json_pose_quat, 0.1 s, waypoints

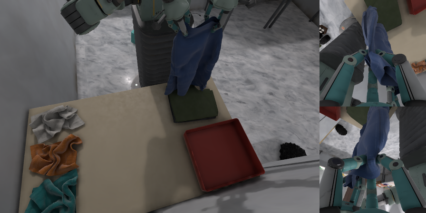R 397 -28 483, 0 47 -88, -100 6 3, 7, tips 0 -20 143, 10 -1 147, -5 -2 147. L 406 93 481, 0 -5 -100, 100 -7 1, 2, tips 0 10 148, 7 -5 149, -7 -5 148. Base. Camera 885 -288 897, -41 16 -90, 28 96 5
{"right": {"position": [0.397, -0.028, 0.483], "rotation": [0.167, -0.661, 0.710, 0.177], "gripper": 0.007, "thumb": [0.000, -0.020, 0.143], "index": [0.010, -0.001, 0.147], "middle": [-0.005, -0.002, 0.147]}, "left": {"position": [0.406, 0.093, 0.481], "rotation": [0.018, 0.730, 0.683, -0.015], "gripper": 0.002, "thumb": [0.000, 0.010, 0.148], "index": [0.007, -0.005, 0.149], "middle": [-0.007, -0.005, 0.148]}, "base": [0.000, 0.000, 0.000]}

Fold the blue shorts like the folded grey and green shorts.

{"right": {"position": [0.370, -0.027, 0.457], "rotation": [0.166, -0.660, 0.711, 0.177], "gripper": 0.027, "thumb": [0.000, -0.002, 0.134], "index": [-0.025, -0.014, 0.118], "middle": [0.029, -0.016, 0.116]}, "left": {"position": [0.380, 0.094, 0.456], "rotation": [0.018, 0.728, 0.685, -0.016], "gripper": 0.038, "thumb": [0.000, -0.019, 0.128], "index": [-0.028, 0.016, 0.116], "middle": [0.026, 0.015, 0.117]}, "base": [0.000, 0.001, 0.001]}
